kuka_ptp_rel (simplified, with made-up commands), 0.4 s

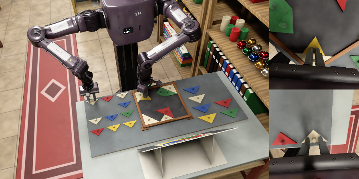R joints 103 87 -131 128 -67 -16 -49, 295 -343 33, -1 0 -100, -7 -100 0, 24. L joints 91 7 -112 98 -68 -3 41, 384 -22 39, 0 0 -100, 65 -76 0, 6. Torso joints 733. Base. Camera 1288 -331 1153, -65 17 -74, 31 95 -5

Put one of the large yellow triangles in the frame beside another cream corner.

R: PTP_REL {A1 -0.17, A2 -0.40, A3 -0.06, A4 -0.31, A5 0.29, A6 0.16, A7 0.03}
R: GRIP(7.2)
L: PTP_REL {A1 -0.11, A2 -0.08, A3 -0.10, A4 -0.21, A5 0.03, A6 0.03, A7 -0.13}
L: GRIP(24.0)
